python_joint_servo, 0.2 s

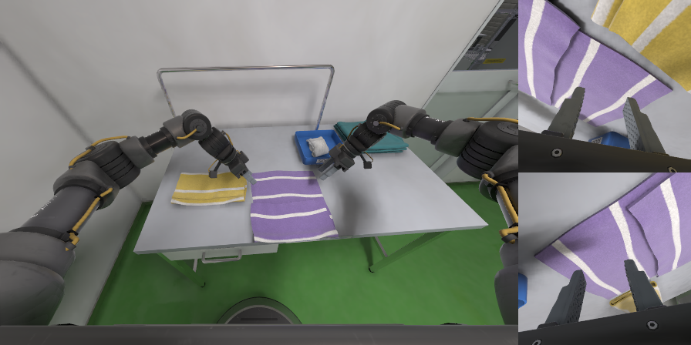R joints 90 39 -102 72 -62 32 53, 602 -256 893, -6 53 -84, -96 19 19, 46. L joints 75 20 -74 81 -70 1 79, 582 32 889, 2 -54 -84, 92 34 -19, 46. Torso joints 707. Base. Head 0 47. Camera 130 0 1403, 68 0 -73, 0 -100 0
right.servo_j([1.574, 0.673, -1.785, 1.252, -1.080, 0.567, 0.926])
right.gripper.move(0.046)
left.servo_j([1.308, 0.354, -1.287, 1.415, -1.223, 0.013, 1.383])
left.gripper.move(0.046)
torso.move(0.707)
base.move(0.000, 0.000, 0.000)
head.move(-0.001, 0.822)

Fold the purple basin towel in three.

right.servo_j([1.603, 0.591, -1.846, 1.170, -1.067, 0.561, 0.789])
right.gripper.move(0.048)
left.servo_j([1.372, 0.277, -1.359, 1.267, -1.233, 0.035, 1.208])
left.gripper.move(0.048)
head.move(-0.003, 0.822)
